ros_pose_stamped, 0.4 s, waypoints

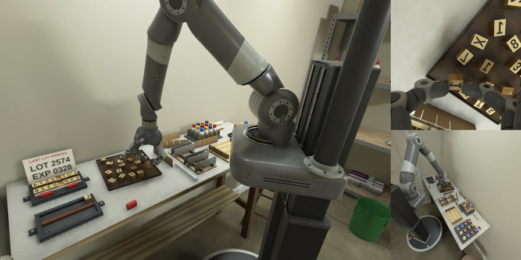R 510 -101 58, 6 -1 -100, 99 -14 6, 18, tips 0 -22 158, 30 115 165, 0 19 160, -30 114 166. Base. Camera 186 667 571, 15 -91 -39, -98 -18 6
pose: {position: {x: 0.5100, y: -0.1009, z: 0.0584}, orientation: {x: 0.754, y: 0.656, z: 0.019, w: 0.024}}
gripper: {position: 0.0179}
thumb: {thumb_x: 0.0000, thumb_y: -0.0224, thumb_z: 0.1578}
index: {index_x: 0.0303, index_y: 0.1153, index_z: 0.1649}
middle: {middle_x: 0.0000, middle_y: 0.0189, middle_z: 0.1598}
ring: {ring_x: -0.0303, ring_y: 0.1144, ring_z: 0.1656}
base: {forward: 0.0000, left: 0.0000, turn_left: 0.000}

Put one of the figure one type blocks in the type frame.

pose: {position: {x: 0.5624, y: -0.0207, z: 0.0763}, orientation: {x: 0.521, y: 0.853, z: 0.025, w: 0.018}}
gripper: {position: 0.0157}
thumb: {thumb_x: 0.0000, thumb_y: -0.0214, thumb_z: 0.1575}
index: {index_x: 0.0303, index_y: 0.1198, index_z: 0.1605}
middle: {middle_x: 0.0000, middle_y: 0.0175, middle_z: 0.1594}
ring: {ring_x: -0.0303, ring_y: 0.1199, ring_z: 0.1607}
base: {forward: 0.0002, left: 0.0000, turn_left: 0.000}
